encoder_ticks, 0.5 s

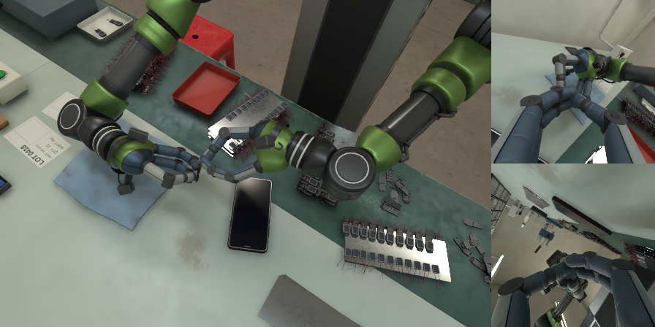R joints 11 9 48 98 -99 111, 402 -61 90, -39 89 -23, -68 -45 -58, 0, tips 0 -11 129, 12 -1 127, -12 11 133. L joints -15 -20 92 93 -73 13, 380 -51 123, 57 -74 -36, -64 -67 37, 0, tips 0 3 143, 12 -4 143, -12 -7 145. Torso joints 688. Camera 637 151 621, -49 -25 -84, -56 82 9
2173,2156,2596,3161,927,3314,0,0,-11,129,12,-1,127,-12,11,133,1874,1823,3100,3108,1214,2201,0,0,3,143,12,-4,143,-12,-7,145,688

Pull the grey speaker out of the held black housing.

2173,2156,2597,3160,927,3314,0,0,-1,123,12,-1,126,-12,-4,123,1873,1823,3100,3108,1215,2201,5,0,14,146,12,-9,147,-12,-6,145,688
